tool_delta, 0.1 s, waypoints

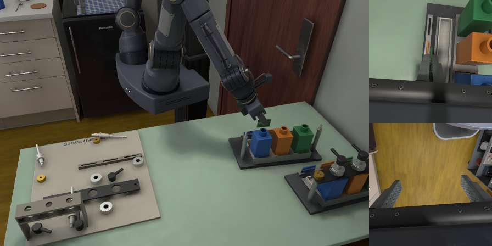R -461 470 1425, 0 100 0, 47 0 -88, 110. L 282 678 876, 56 82 9, 17 -1 -99, 3. Base. Camera 775, 0 62 78, 100 -1 0

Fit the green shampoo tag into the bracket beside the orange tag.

R499500500 L554495556501500498497 B500500499
